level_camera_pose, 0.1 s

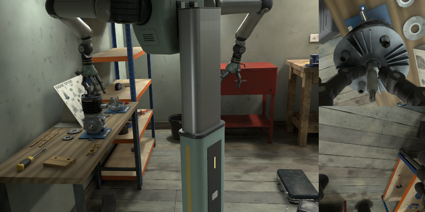R 419 394 1838, -23 96 13, -96 -21 -18, 117, tips 0 -68 145, 23 67 147, 0 67 147, -23 67 147. L -396 339 1593, 1 100 1, -84 0 54, 14, tips 0 17 144, 23 -77 145, 0 -14 145, -23 -77 145. Base. Camera 596, -1 27 96, 100 5 0
R605598709477596513404479482117t500500500i500500500m500500500r500500500 L401585648501600501416500554014t500500500i500500500m500500500r500500500 B500500500

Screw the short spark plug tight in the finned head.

R605598709477596513404479482118t500499500i500499500r500499500 L401585648501600501414500552000t500476488i500499500m500535480r500499500
